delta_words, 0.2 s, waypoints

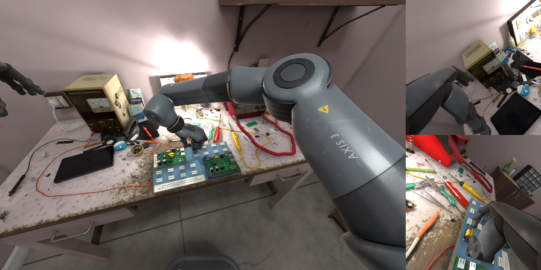R -33 421 380, 0 100 0, 100 0 8, 7, tips 17 29 108, 25 61 109, 6 44 65, -13 42 57. L -500 182 334, 0 100 -1, 21 -1 -98, 96, tips 17 13 122, 29 -106 123, 6 -107 125, -18 -107 121. Base. Head 0 43. Camera 465, 0 68 73, 100 0 0

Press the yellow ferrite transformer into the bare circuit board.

R right 3 up 20 near 3 close 7t501506497i500495497m500500500r500500500 L right 0 B500500500
